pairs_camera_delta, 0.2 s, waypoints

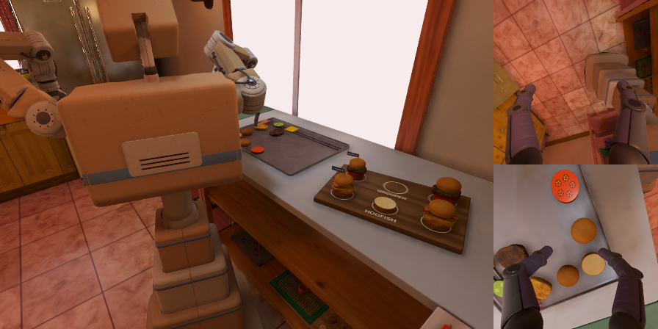R -2 -189 1330, 9 95 30, -98 13 -13, 73, tips 0 -45 146, 0 44 147. L -687 -135 1062, 5 87 48, 97 -17 20, 126, tips 0 75 146, 0 -74 147. Base. Camera 572, -5 -87 -49

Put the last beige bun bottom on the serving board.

R: position x=-53 y=+4 z=+49 rotation rx=+1.6 ry=+2.6 rz=+1.8 grip=+1 thumb thumb_x=+0 thumb_y=+0 thumb_z=+0 index index_x=+0 index_y=+0 index_z=+0 | L: position x=+0 y=+0 z=+0 | base forward=+1 left=+0 turn_left=+0.0
